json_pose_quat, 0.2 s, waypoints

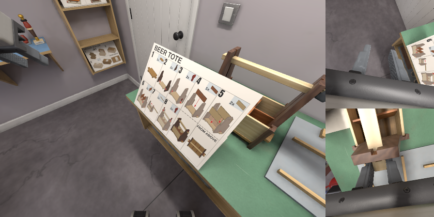R 349 -417 250, 13 12 -98, 65 -76 0, 23. L 391 312 317, 61 11 -78, 18 -98 0, 36. Base. Head 0 49. Camera 118 0 456, 66 0 -75, 0 -100 0
{"right": {"position": [0.349, -0.417, 0.250], "rotation": [0.033, -0.934, -0.345, -0.084], "gripper": 0.023}, "left": {"position": [0.391, 0.312, 0.317], "rotation": [0.030, -0.941, -0.084, -0.327], "gripper": 0.036}, "base": [0.000, 0.000, 0.000], "head": [0.000, 0.851]}

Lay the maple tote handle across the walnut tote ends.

{"right": {"position": [0.347, -0.418, 0.250], "rotation": [0.033, -0.935, -0.344, -0.084], "gripper": 0.013}}
